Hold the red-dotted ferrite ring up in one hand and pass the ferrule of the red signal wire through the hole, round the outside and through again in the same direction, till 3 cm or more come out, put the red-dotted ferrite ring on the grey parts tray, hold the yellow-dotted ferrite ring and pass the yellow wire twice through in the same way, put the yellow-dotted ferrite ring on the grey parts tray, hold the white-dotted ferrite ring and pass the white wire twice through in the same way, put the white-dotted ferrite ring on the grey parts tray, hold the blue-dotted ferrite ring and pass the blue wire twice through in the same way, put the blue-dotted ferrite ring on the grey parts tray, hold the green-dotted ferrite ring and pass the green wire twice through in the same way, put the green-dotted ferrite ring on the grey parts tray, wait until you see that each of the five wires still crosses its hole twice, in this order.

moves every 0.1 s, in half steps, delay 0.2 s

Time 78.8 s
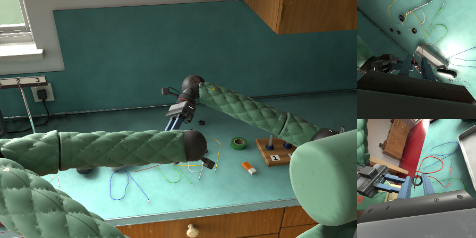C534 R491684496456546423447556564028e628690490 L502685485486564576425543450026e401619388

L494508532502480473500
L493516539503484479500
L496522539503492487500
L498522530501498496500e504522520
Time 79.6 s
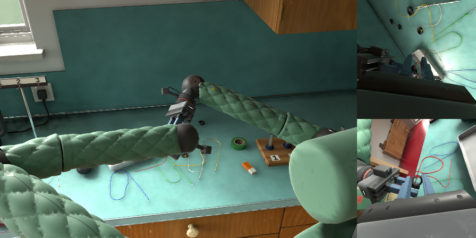C534 R491684496456546423447556563028e628689490 L499690496489566574446559440023e400627391

hold
hold
hold
R501496498 L503498497
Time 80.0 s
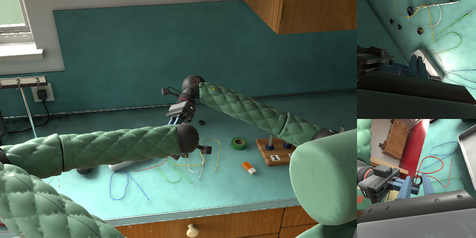C534 R491684496456546423447556564028e628690490 L499690496489566574446559440002e400627391

R495488503 L505502494499504504500
R487480510 L509508489497510510500
R480476514 L513514488495514515500
R477476515 L515516486495516515500
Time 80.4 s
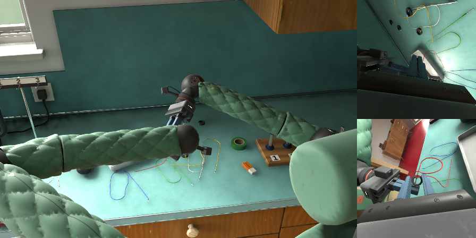C534 R490683497456546423447556563028e627689490 L499691496489566574444558440002e400627391

R479474516 L515516486495516515500
R479474516 L513514485495516515500
R480476514 L512512486495514515500e508494512
R482478511 L510510488497512513500e507496511
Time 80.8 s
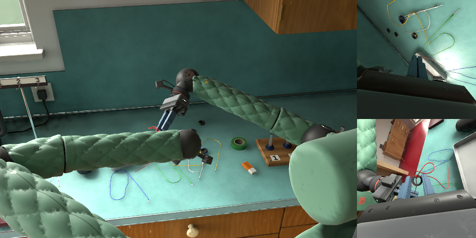C534 R486679500456546423447556563028e621685490 L501694494490568573434550445002e401627392

R491484508 L508506491498508509500e506496508
Le505502507
hold
hold
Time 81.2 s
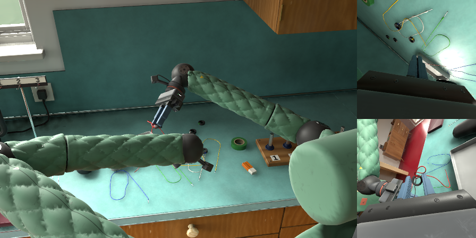C534 R482675503456546423447556564028e616682491 L503697492491568572425543450002e402625393

hold
hold
hold
hold
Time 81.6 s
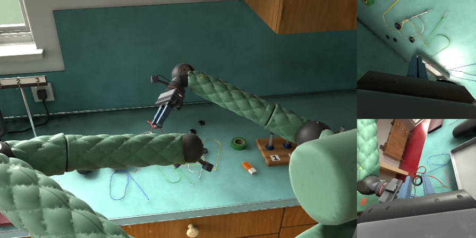C534 R482675503456546423447556564028e616682491 L503697491490568572425543450002e402624393

L503498497
L503498497500500500520
hold
hold
hold
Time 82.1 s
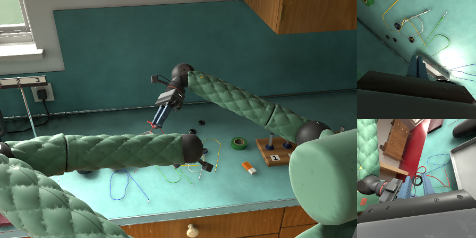C534 R482675503456546423447556564028e616682491 L503697491491568572425543450014e402624393

R498488499503504500500 L502492494
R496474499507512498500 L505482485
R492458501514520496500 L506470471
R490446502517526496500 L508460460
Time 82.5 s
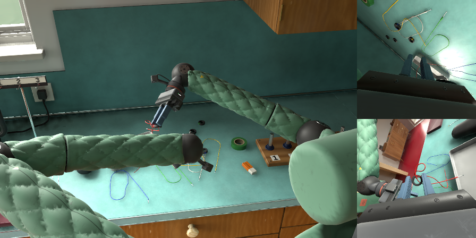C534 R481674503455547424449556565028e616682491 L503697491491569572425543450022e402624393

R485440503520532496500 L508456457
R482450506520534496500 L509464465e496486486
R476460506520534496500 L501480474496504502497e495490485
R472470511518534494500 L489492482489512504500e489490472
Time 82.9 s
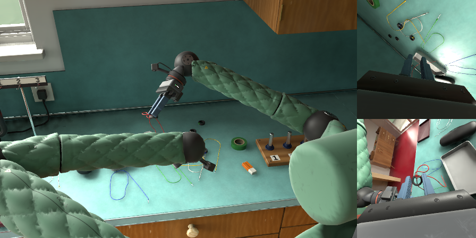C534 R478664504444557440465549580028e621673493 L504689483491568572425543450022e400622389

R468480510518534494500e499450504 L476502485482520506500
R465486510521534494500 L470506482478526507497
R467492508521532494500 L470504480477528509494
R464500508521532494500 L470504480477528509500
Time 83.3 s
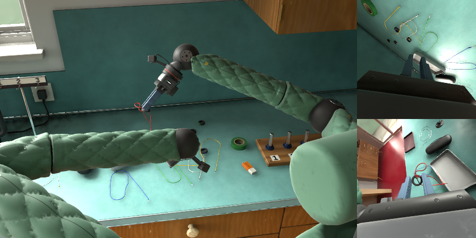C534 R472660506435566463487539591028e624663494 L501689480495574567419536454016e398618382

R462502510520534496500 L467504480477526509500
R461502511520534496500 L463506479475526508500
R463504513521534494500 L460506476475526508500
R464504511521534494500 L458506475477528509500e491500471
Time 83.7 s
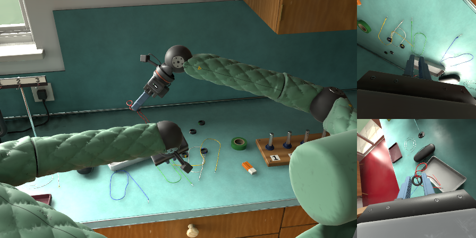C534 R464660508432572485508527596028e623652494 L494690476502583556410526464013e394617373

R465502510521534494500 L457506474477528509500e494500476
R465502510520534496500 L457504474477528509500e496504483
R467500511518532494500 L456506475475526510500e493506486
R471500509518530494500 L457504476477526509500e495504490
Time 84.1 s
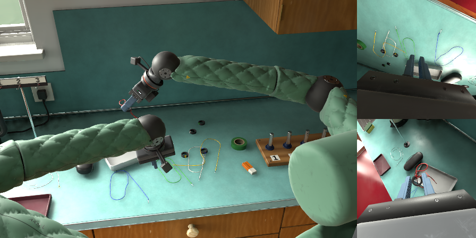C534 R455662511436575515534511593028e617641493 L484692471506592538403514481013e392617365

R479500506514522496500 L457504476477526509500
R490498502508512499500 L457504474477526509500
L457506474475526510500
L458504475475528510500
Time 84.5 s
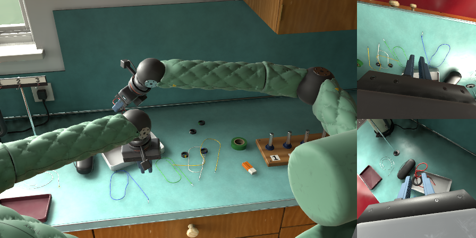C534 R449663513442574534551500586028e608633491 L474694466506597522400507498013e390617361

L460502479477526509500
L464502480481522507500e504498511
R503496497 L475500484486516507500
hold
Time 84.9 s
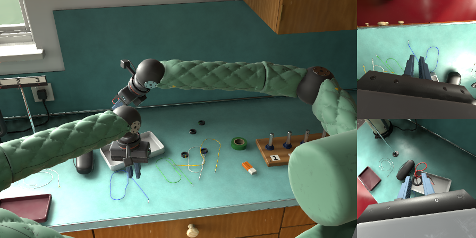C534 R449663514442574535551500586028e608632491 L465695462502600504401502516013e390618359

hold
L503496500
hold
hold
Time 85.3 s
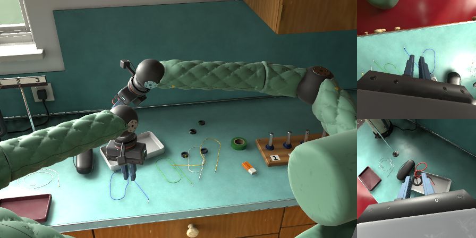C534 R449663513442574535551500586028e608632491 L463695460500600500402500521013e390617359

hold
hold
hold
hold
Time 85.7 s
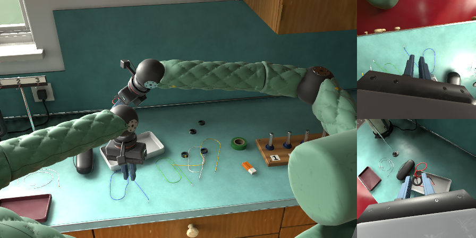C534 R449663513442574535551500586028e608632491 L463695460500600500402500521013e390617359

hold
hold
hold
hold
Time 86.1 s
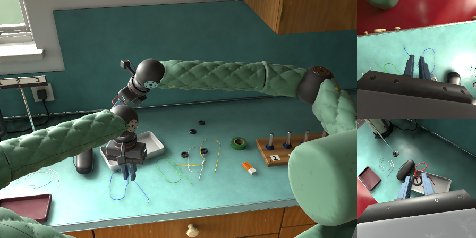C534 R449663513442574535551500586028e608632491 L463695460500600500402500521013e390617359

hold
hold
hold
hold
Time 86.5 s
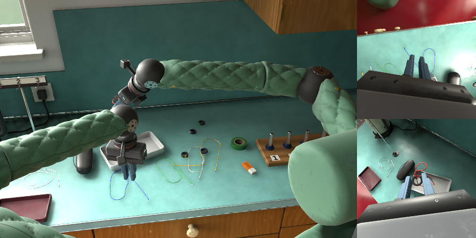C534 R449663513442574535551500586028e608632491 L463695460500600500402500521013e390617359

hold
R501514498
R498532499498500499500
R494560500
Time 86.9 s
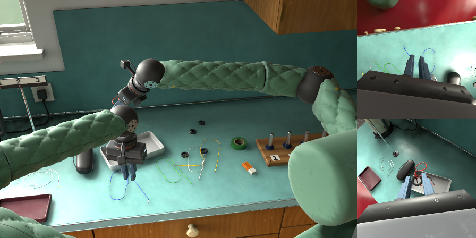C534 R449663513442574535551500586028e608632491 L463695460500600500402500521013e390617359

R490576505
R488590505
R485588508
R482588508e464556496
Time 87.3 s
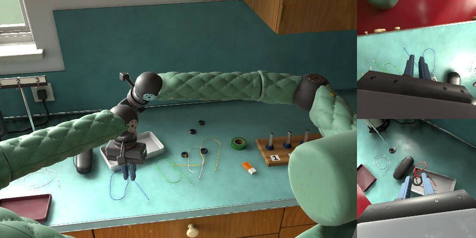C534 R447676514443575534551500586028e606639491 L463695460500600500402500521013e390617359

R481584510e466554494
R480576511e464554493
R481568510e465548491
R485562508
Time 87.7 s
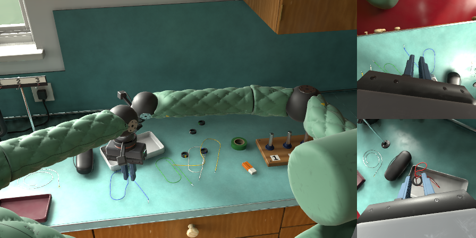C534 R443695517443575534551500586028e602648491 L463695460500600500402500521013e390617359

R488550508
R492544506
R496540502
R499536502
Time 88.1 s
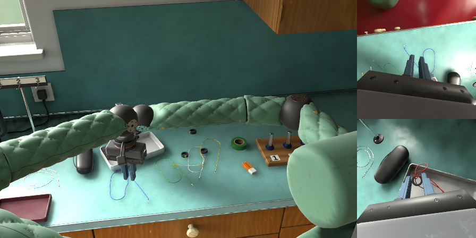C534 R439708519443575534551500586028e598656490 L463695460500600500402500521013e390618359

R500532500
R500522500
R501514498500500500511
hold
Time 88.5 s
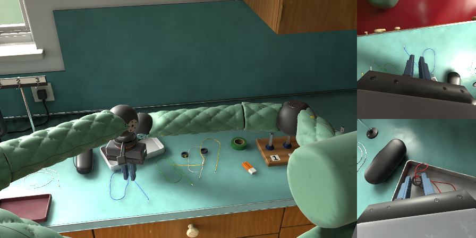C534 R438715519443575534551500586028e596661490 L463695460500600500402500521013e390618359

hold
hold
hold
hold
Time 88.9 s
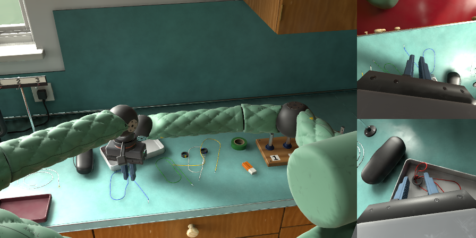C534 R438717519443575534551500586039e596662489 L463695460500600500402500521013e390618359

hold
hold
R503494497
R507482495
R514466493
